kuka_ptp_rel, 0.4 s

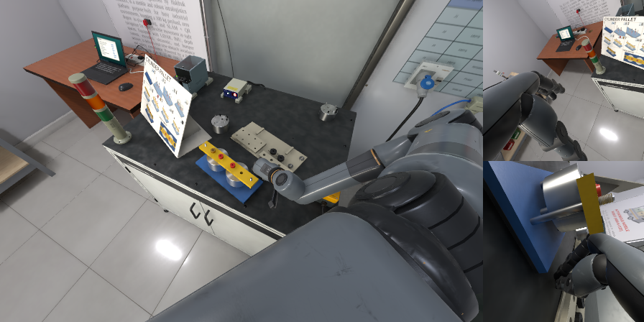R joints 23 81 -86 115 -37 -52 86, 436 -315 23, 35 -44 -83, 89 44 14, 0, tips 15 39 124, 24 49 124, 6 44 73, -13 41 65. L joints -1 92 48 120 97 -98 32, 429 392 552, 0 0 -100, -100 0 0, 96, tips 17 13 122, 29 -106 123, 6 -107 125, -18 -107 121. Torso joints 809. Base. Head -28 54. Camera 114 -35 673, 51 -28 -81, -48 -88 0

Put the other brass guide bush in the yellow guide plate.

R: PTP_REL {A1 0.07, A2 0.70, A3 0.18, A4 0.91, A5 0.40, A6 -0.06, A7 -0.35}
R: SET_thumb({thumb_x 0.0, thumb_y -1.1, thumb_z 0.0})
R: SET_middle({middle_x 0.0, middle_y -0.1, middle_z 1.1})
